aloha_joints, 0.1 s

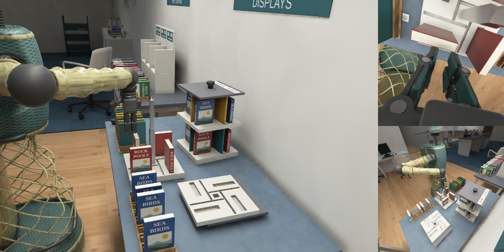R joints 132 76 44 131 -87 -80 57, 526 -376 200, 1 -1 -100, -9 -100 1, 21. Torso joints 603. Base. Camera 275 -1562 725, 38 84 -39, 92 -40 4
[2.304, 1.324, 0.765, 2.293, -1.516, -1.400, 0.990, 0.19, 0.603, 0.000, 0.000, 0.000]

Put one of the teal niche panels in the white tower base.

[2.257, 1.190, 0.805, 2.311, -1.472, -1.319, 1.109, 0.19, 0.603, 0.000, 0.000, 0.000]
